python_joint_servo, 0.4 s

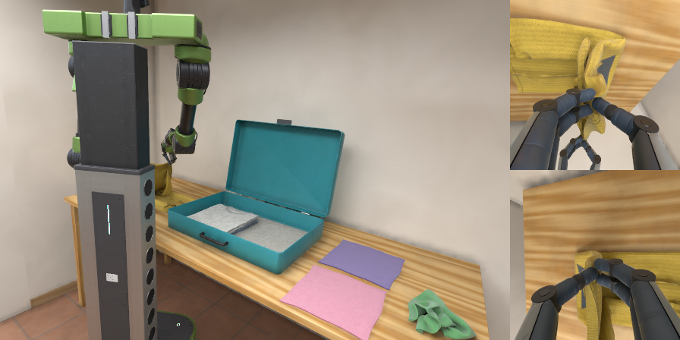R joints -30 28 68 23 -44 129, 677 130 228, 39 6 -92, -38 -90 -22, 0, tips 0 -5 141, 12 7 144, -12 8 145. L joints -11 -14 119 -46 -71 -92, 494 227 227, 47 -1 -88, 38 91 19, 0, tips 0 5 140, 12 -8 144, -12 -8 144. Torso joints 772. Base. Camera -1094 -620 636, 97 10 -23, 12 -99 6
right.servo_j([-0.516, 0.486, 1.191, 0.404, -0.767, 2.245])
right.gripper.move(0.000)
right.move_thumb(0.000, -0.005, 0.141)
right.move_index(0.012, 0.007, 0.144)
right.move_middle(-0.012, 0.008, 0.145)
left.servo_j([-0.199, -0.248, 2.076, -0.807, -1.243, -1.606])
left.gripper.move(0.000)
left.move_thumb(0.000, 0.005, 0.140)
left.move_index(0.012, -0.008, 0.144)
left.move_middle(-0.012, -0.008, 0.144)
torso.move(0.772)
base.move(0.000, 0.000, 0.000)

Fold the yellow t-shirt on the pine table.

right.servo_j([-0.463, 0.436, 1.185, 0.446, -0.822, 2.231])
right.move_thumb(0.000, 0.015, 0.129)
right.move_index(0.012, -0.011, 0.134)
right.move_middle(-0.012, -0.011, 0.135)
left.servo_j([-0.333, -0.224, 1.973, -0.832, -1.360, -1.550])
left.move_thumb(0.000, -0.014, 0.129)
left.move_index(0.012, 0.010, 0.135)
left.move_middle(-0.012, 0.010, 0.135)
